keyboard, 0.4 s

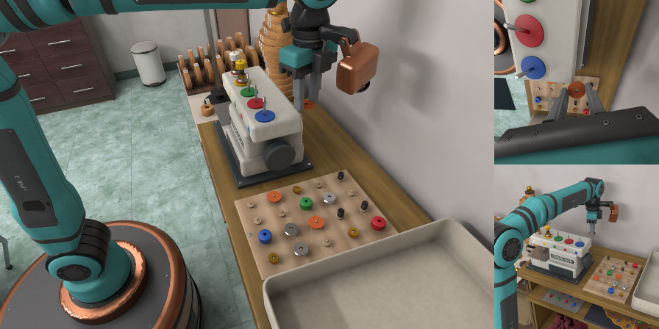R 100 326 548, 0 100 -1, 81 0 59, 32. Camera 530, -5 67 74, 100 8 0

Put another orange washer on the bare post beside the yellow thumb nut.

> a62 r29 w59 q16 x32
